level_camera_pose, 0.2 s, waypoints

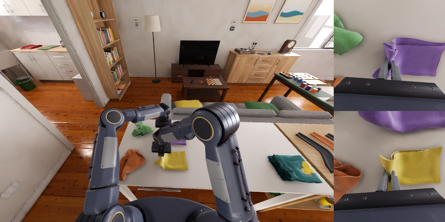R -33 676 346, -4 100 8, 100 4 -5, 8. L -27 676 523, -4 100 0, 100 4 -5, 8. Base. Camera 1596, 0 66 75, 100 0 0
R492669336496600508600504495008 L493669381496600500600504495008 B500500500

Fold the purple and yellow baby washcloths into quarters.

R496667336493599507600507495004 L497667380492600500600508495005
